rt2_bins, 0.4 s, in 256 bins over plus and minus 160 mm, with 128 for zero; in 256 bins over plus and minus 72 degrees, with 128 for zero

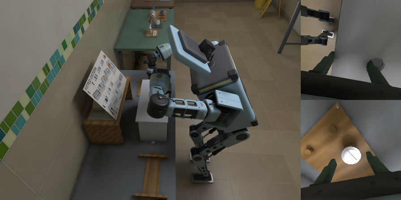R 484 -471 74, 0 1 -100, -43 -90 0, 77. L 373 7 274, 0 0 -100, 100 -1 0, 78. Base. Camera 338 1028 1264, 8 -71 -70, -100 -8 -4

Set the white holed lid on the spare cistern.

0 128 128 128 128 128 128 77 127 96 116 128 128 128 97 128 128 128
